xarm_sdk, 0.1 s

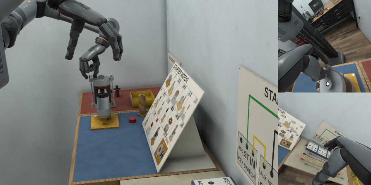R 503 -220 1285, 0 0 -100, 100 0 0, 96, tips 17 -13 122, 29 106 123, 6 107 125, -18 107 121. L 356 412 1062, 1 0 -100, 84 54 1, 9, tips 17 -29 124, 25 -64 125, 6 -44 75, -13 -40 66. Base. Camera 675 -1080 1461, -7 95 -31, 100 6 -5
right.set_servo_cartesian([502.6, -219.8, 1284.9, -179.9, 0.0, 90.0])
right.set_gripper_position(850)
right.move_thumb(16.8, -12.7, 121.9)
right.move_index(29.1, 106.0, 123.5)
right.move_middle(5.6, 107.0, 124.6)
right.move_ring(-18.0, 106.8, 121.1)
left.set_servo_cartesian([355.7, 411.9, 1062.5, 179.4, 0.5, 122.5])
left.set_gripper_position(75)
left.move_thumb(16.6, -28.7, 123.8)
left.move_index(25.0, -63.9, 124.5)
left.move_middle(5.6, -43.6, 74.5)
left.move_ring(-13.1, -39.9, 66.2)
base.move(0.0, 0.0, 0.0)

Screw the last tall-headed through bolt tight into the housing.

right.set_servo_cartesian([502.0, -219.8, 1285.2, -180.0, 0.0, 90.0])
left.set_servo_cartesian([356.0, 413.4, 1062.3, 179.4, 1.0, 150.0])
left.move_thumb(16.8, -29.1, 123.9)
left.move_index(25.0, -64.3, 124.5)
left.move_middle(5.6, -43.6, 74.9)
left.move_ring(-13.3, -39.8, 65.7)
